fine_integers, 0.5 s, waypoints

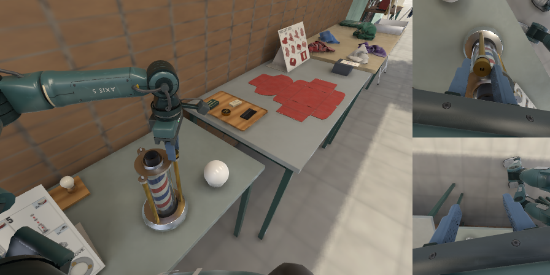R 330 -310 431, -1 0 -100, -100 9 1, 64. L 427 259 283, 0 0 -100, -96 -29 0, 32. Base. Head 22 41. Camera 107 32 667, 70 28 -66, 38 -93 0
32953,-31045,43065,21141,-23173,-43,6419,42676,25889,28322,25214,-18697,-29,3164,0,0,0,3856,7210

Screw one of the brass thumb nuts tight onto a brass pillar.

32960,-31048,43055,21141,-23173,-43,6419,42674,25824,27928,27255,-15583,-13,2264,30,-6,1,3851,7209
